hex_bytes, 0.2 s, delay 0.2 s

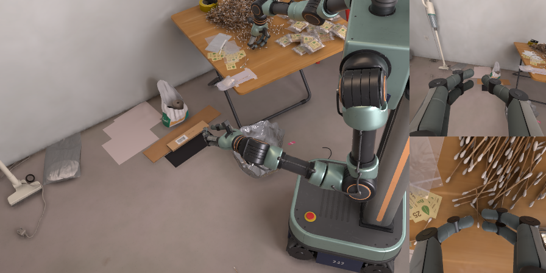R 133 1301 1708, -7 99 8, 77 0 63, 12, tips 0 -15 129, 12 14 131, -12 14 131. L -88 1113 1006, -63 31 71, 75 1 66, 13, tips 0 16 145, 12 -15 146, -12 -14 147. Camera 1853, -7 75 66, 100 10 0

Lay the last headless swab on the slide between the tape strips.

7FB7FE810800800800E78800800800800800800800800800800800800800800800E58800800800800800800800800800
